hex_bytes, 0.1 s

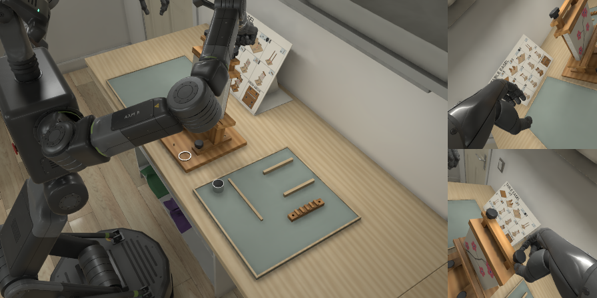R 30 654 1083, -10 99 4, 46 2 89, 15, tips 14 26 124, 17 68 125, 6 45 69, -10 42 62, -22 40 55. L -257 696 1433, 0 100 0, -100 0 -3, 37, tips 15 -21 124, 21 -73 125, 4 -73 125, -12 -73 122, -27 -75 109. Base. Camera 1887, 0 70 71, 100 0 0

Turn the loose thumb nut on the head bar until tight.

800800800800800800D987F87A98117F18548118008008008008008008008008008037FD7FF8008008009D2800800800800800800800800800800800800800800800800800800
